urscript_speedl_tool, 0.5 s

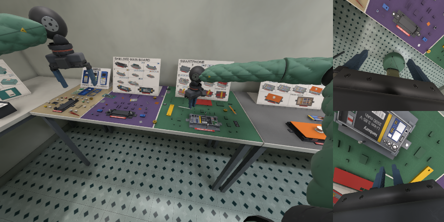R 168 423 597, 0 100 -1, -84 0 -54, 20. L -385 209 464, 0 100 0, 98 0 17, 110. Base. Camera 487, 0 62 79, 100 0 0

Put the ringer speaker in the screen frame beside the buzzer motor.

speedl(in_tool([-0.256, 0.098, 0.006, 0.00, 0.00, -1.40]), a=5) # right
rq_move(208) # right
speedl(in_tool([0.000, -0.002, 0.000, 0.00, 0.00, 0.00]), a=5) # left
rq_move(0) # left
set_base([0.000, 0.000, -0.002])
